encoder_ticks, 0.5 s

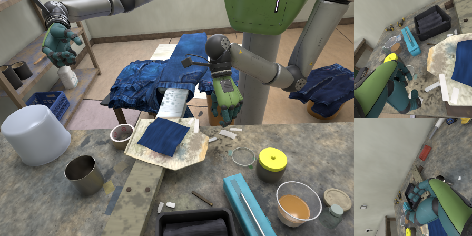R joints 58 58 -46 75 131 -54 47, 648 -287 1170, -1 100 -1, 90 0 -43, 28, tips 15 25 124, 23 68 125, 7 68 125, -10 40 66, -21 39 60. L joints 18 -7 -40 108 -35 -115 77, 468 31 901, 11 -9 -99, -63 -78 0, 14, tips 17 -27 106, 17 -67 107, 6 -43 74, -10 -40 66, -21 -39 60. Camera 928 239 1393, -57 -46 -68, -55 83 -11
2707,2708,1529,2905,3539,1437,2586,28,15,25,124,23,68,125,7,68,125,-10,40,66,-21,39,60,2248,1972,1588,3280,1653,741,2919,14,17,-27,106,17,-67,107,6,-43,74,-10,-40,66,-21,-39,60

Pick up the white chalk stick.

2706,2708,1529,2905,3539,1437,2586,28,15,25,124,23,68,125,6,68,125,-10,40,66,-21,39,60,2294,2033,1517,3173,1766,797,3066,14,17,-27,106,17,-67,108,6,-43,75,-9,-40,66,-21,-39,60
